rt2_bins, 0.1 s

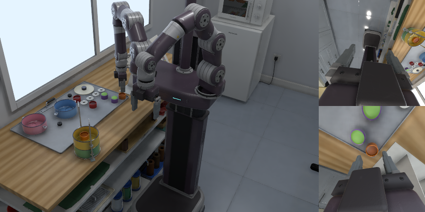R -89 -434 83, 0 0 -100, -70 -71 0, 60. L 409 57 387, 0 0 -100, 0 -100 0, 94. Base. Camera 1352 652 1174, -72 -41 -56, -51 86 4

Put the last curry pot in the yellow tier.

0 127 129 119 128 128 128 91 128 128 128 128 128 128 0 128 128 128
